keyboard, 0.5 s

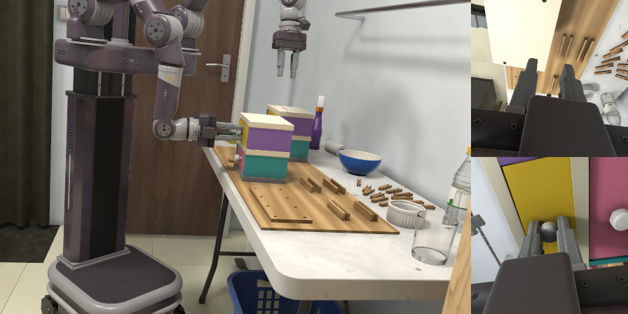R 38 248 1365, 99 -2 15, 2 100 0, 21. L 165 59 1426, 4 98 -17, 98 -1 18, 30. Base. Camera 1124, 3 23 97, 99 -11 0

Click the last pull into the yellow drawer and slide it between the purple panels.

R> d6 w1 x21
